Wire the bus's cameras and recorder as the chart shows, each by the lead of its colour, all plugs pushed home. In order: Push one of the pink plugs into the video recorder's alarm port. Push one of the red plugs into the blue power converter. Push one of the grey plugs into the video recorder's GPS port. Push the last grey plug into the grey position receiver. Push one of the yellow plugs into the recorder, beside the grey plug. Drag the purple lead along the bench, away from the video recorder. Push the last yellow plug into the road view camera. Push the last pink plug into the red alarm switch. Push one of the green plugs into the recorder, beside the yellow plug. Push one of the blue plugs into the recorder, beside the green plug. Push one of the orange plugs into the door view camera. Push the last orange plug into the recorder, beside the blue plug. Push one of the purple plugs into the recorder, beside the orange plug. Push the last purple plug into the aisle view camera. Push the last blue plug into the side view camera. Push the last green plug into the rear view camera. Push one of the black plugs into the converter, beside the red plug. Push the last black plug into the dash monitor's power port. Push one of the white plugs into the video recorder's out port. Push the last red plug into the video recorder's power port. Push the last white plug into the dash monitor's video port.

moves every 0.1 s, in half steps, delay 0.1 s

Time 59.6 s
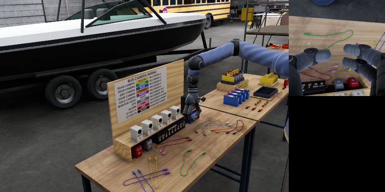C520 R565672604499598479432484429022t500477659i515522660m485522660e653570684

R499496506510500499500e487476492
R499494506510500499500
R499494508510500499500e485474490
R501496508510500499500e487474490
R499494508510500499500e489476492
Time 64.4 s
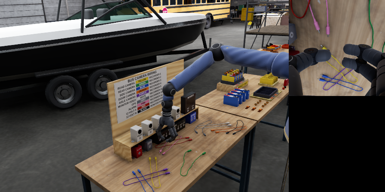C520 R523717621494599486578496438022t500477659i515522660m485522660e618577666

R508548499504498503500
R510554501503496505500
R509546497
R509530497502498502500
R505512497
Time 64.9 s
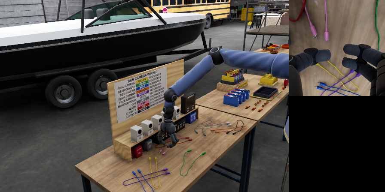C520 R525729622492599488580499440022t500477659i515522660m485522660e617584666

hold
hold
hold
R490510502e483510489
R478524509e474520482
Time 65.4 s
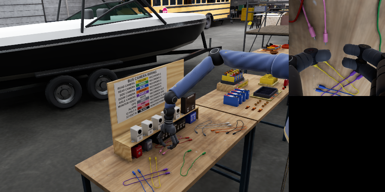C520 R525731622492599488580500440022t500477659i515522660m485522660e617584665

R470536512e469532477
R472542512500502502500e473536480
R479542507
R489536504
R498528500
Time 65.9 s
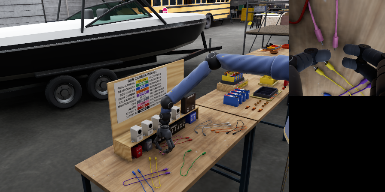C520 R518742625491599488580499439022t500477659i515522660m485522660e611591660

R502520498
R502508498
R504502501
R509498507
R514496514
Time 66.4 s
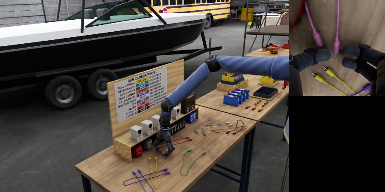C520 R519745626491599488579500439022t500477659i515522660m485522660e611593660

R517496519
R517496519
R512500512
hold
R502500498
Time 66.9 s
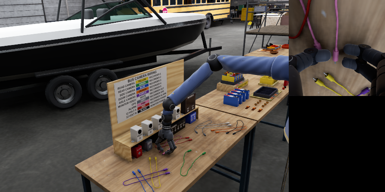C520 R522746630491599488580500439022t500477659i515522660m485522660e614593663

hold
hold
hold
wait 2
R500500498
R500502498
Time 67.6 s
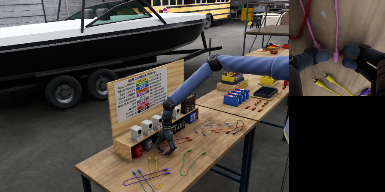C520 R522746630491599488579500439022t500477659i515522660m485522660e614593663

R501504496
R503496496
hold
R500496498t500499500
hold
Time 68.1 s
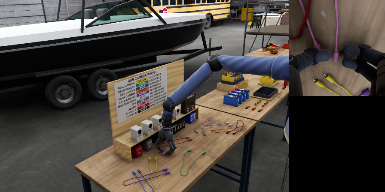C520 R522746630491599488579500439022t500478658i515522660m485522660e614594663

hold
hold
hold
R496496489499498496500
R491496480497498493500
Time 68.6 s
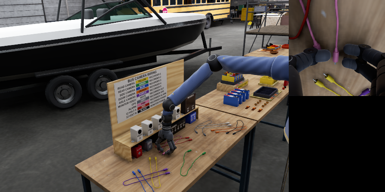C520 R521746629492599488580499440022t500477658i515522660m485522660e613594662

R486498474
R485502476
R489504482t500500501
R496504489
R502500498
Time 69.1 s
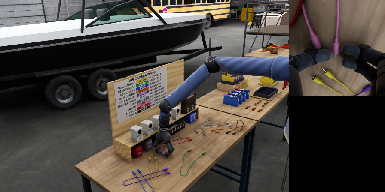C520 R518747625494599487580497440022t500477658i515522660m485522660e609595658

R506498503
R509498509
R512498512t500499500
R516498517
R516498517
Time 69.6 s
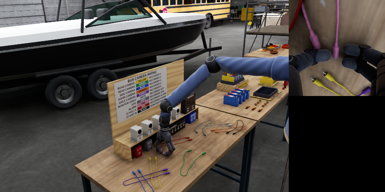C520 R520747628494599487580497440022t500477658i515522660m485522660e611595660

R512500512
hold
R502500500
R500498498t500500501
hold
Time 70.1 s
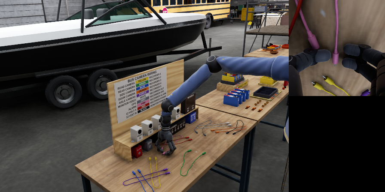C520 R521748629494599487580497440022t500477658i515522660m485522660e612595661

hold
R502498498
hold
hold
hold
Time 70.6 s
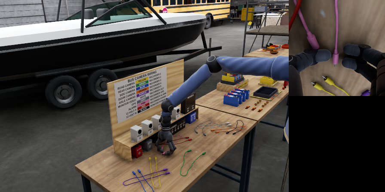C520 R522748629494599487580497440022t500477659i515521660m485522660e613595661

hold
R502496498t500505500i500495500m500495500
R502494498
Rt500505499i500495500m500495500
Rt500504500i500495500m500495500
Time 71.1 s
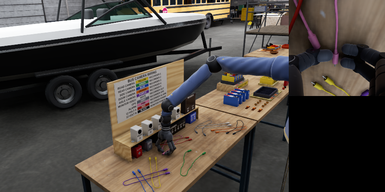C520 R522748630494599487580497440013t500482659i515517660m485517660e613595661

R502498498t500503500
Rt500498500i500499500m500499500
Rt500500498i500499499m500499499
hold
Rt500503499i500497499m500497499
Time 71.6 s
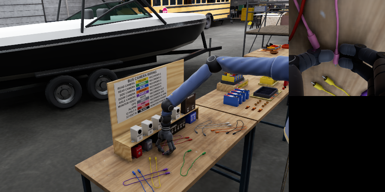C520 R522748630494599487580497440008t500484657i515514659m485514659e613595661

Rt500503499
Rt500503499m500497499
Rt500504499i500498499m500496498
Ri500497499
Rt500505498m500495498
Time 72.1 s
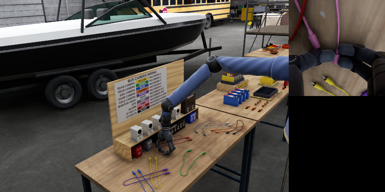C520 R522748630494599487580497440005t500485658i515511659m485513660e613595661

Ri500497499
Rt500504498i500498499
Rt500503499i500499500m500496499
Rt500502499
Rt500502500m500497499
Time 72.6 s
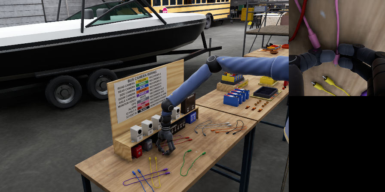C520 R522748630494599487580497440004t500485658i515511659m485513660e613595662

R502498498t500501500i500499500
Rt500504498i500497499m500495498
Rt500509495i500494497m500491496
R503494496t500510494i500493496m500490495
R505490497
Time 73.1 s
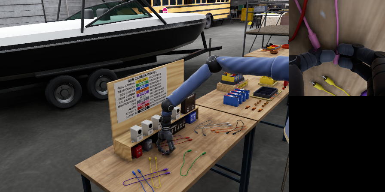C520 R522748630494599487580497440004t500485658i515510659m485513661e613595662

R507476493t500511494i500493496m500489495
R510460489m500489494
R512450486t500512493i500492496m500488494e505472507
R512450486i500491495m500487493
R510460489t500513492
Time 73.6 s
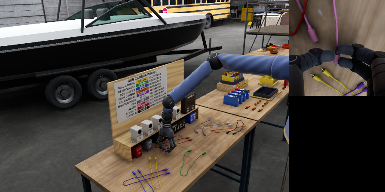C520 R524739628494599487580497440003t500486658i515510660m485513661e616589664

hold
hold
Rt500514491i500490494m500486492
hold
hold
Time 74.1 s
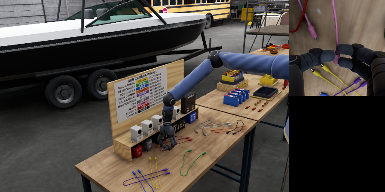C520 R525737627494599487580497440003t500486658i515509660m485513661e616588665

hold
hold
hold
hold
hold
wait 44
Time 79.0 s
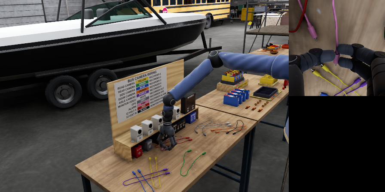C520 R525737627494599487580497440003t500486658i515509659m485513661e616588665

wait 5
R504472501500502500500
R508446503500508500500
R513412510500518500500
R520390517500528500500e544450529
R525376524500536500500e554444532
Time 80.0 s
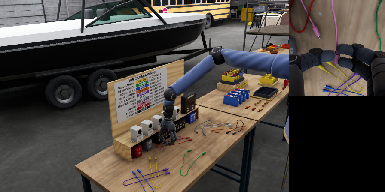C520 R527721630492599487572497431003t500486658i515509659m485513661e624580670

R524372526500542500500e556448531
R526374526500546498500e556456529
R526374526500550498500e559454527
R526376526500552498500e555456522
R526376526502552498500e550458518
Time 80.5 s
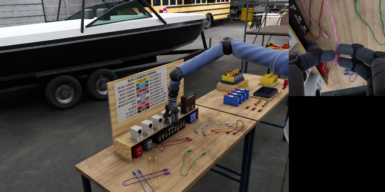C520 R533689637487599492538498407003t500486658i515509659m485513661e641566678

R524374526502554498500e543458512
R526376526502554498500e541460510
R525376524500554498500e537460508
R526376526500554498500e530460502
R524374526502554498500e526456500
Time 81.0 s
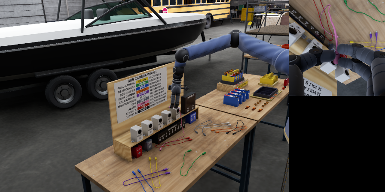C520 R539658645484599500491498400003t500486658i515509659m485513661e653555681

R525374524502552498500e519454495
R521386519501544496500
R520398517501538496500
R518404517500534498500e508446485
R516402517502532498500e514418476
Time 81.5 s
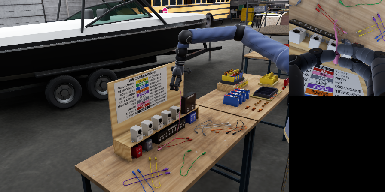C520 R544630651486599506454499411003t500486658i515509659m485513661e659543680

R516398515502530498500e515408470
R517392511502528498500e514404464
R516388513500526498500e516402458
R515384510500520498500e515402452
R511390508500516498500e511410451
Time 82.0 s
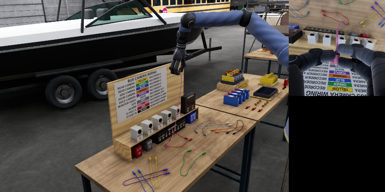C520 R548603656488599509434499424003t500486658i515509659m485513661e664518670

R507406505502510498500e506426456
R504434501e503452468
R502462498e499476482
R502484498500502500500e497492493
hold
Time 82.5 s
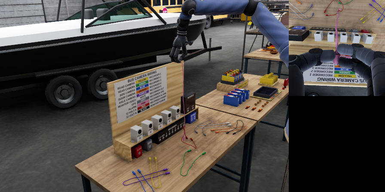C520 R549588657489599510431500428003t500486658i515509659m485513661e666505663

R503498496500500500500
hold
hold
hold
hold
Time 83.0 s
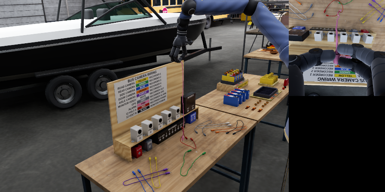C520 R549588657489599510431500428003t500486658i515509659m485513661e667505663

R503496494
hold
R503496494
hold
hold
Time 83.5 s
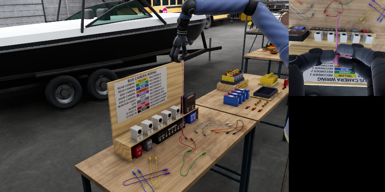C520 R549588657489599510431500428003t500486658i515509659m485513661e667505663

hold
hold
hold
hold
hold
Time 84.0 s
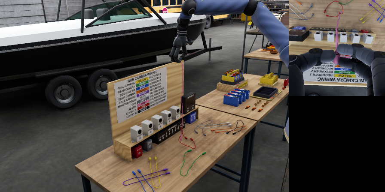C520 R549588657489599510431500428003t500486658i515509659m485513661e667505663

hold
hold
hold
hold
hold
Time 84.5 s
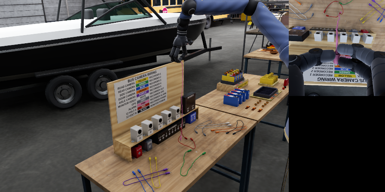C520 R549588657489599510431500428003t500486658i515509659m485513661e667505663

hold
hold
hold
hold
hold
